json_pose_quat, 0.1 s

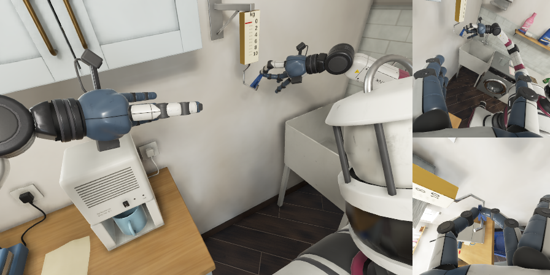R 685 -281 474, 83 48 -28, 14 -67 -72, 1, tips 0 -13 143, 23 102 130, 0 6 144, -23 102 130. L 437 151 580, 24 -93 -28, -91 -31 27, 126, tips 0 76 145, 23 -74 147, 0 -74 147, -23 -74 147. Camera 81 222 754, 76 -30 -58, -43 -89 -11
{"right": {"position": [0.685, -0.281, 0.474], "rotation": [0.381, -0.790, 0.131, -0.462], "gripper": 0.001, "thumb": [0.000, -0.013, 0.143], "index": [0.023, 0.102, 0.130], "middle": [0.000, 0.006, 0.144], "ring": [-0.023, 0.102, 0.130]}, "left": {"position": [0.437, 0.151, 0.580], "rotation": [0.433, 0.695, -0.396, 0.417], "gripper": 0.126, "thumb": [0.000, 0.076, 0.145], "index": [0.023, -0.074, 0.147], "middle": [0.000, -0.074, 0.147], "ring": [-0.023, -0.074, 0.147]}}

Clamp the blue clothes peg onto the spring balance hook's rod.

{"right": {"position": [0.686, -0.278, 0.472], "gripper": 0.000, "thumb": [0.000, 0.011, 0.130], "index": [0.023, 0.104, 0.129], "middle": [0.000, -0.027, 0.122], "ring": [-0.023, 0.104, 0.128]}}
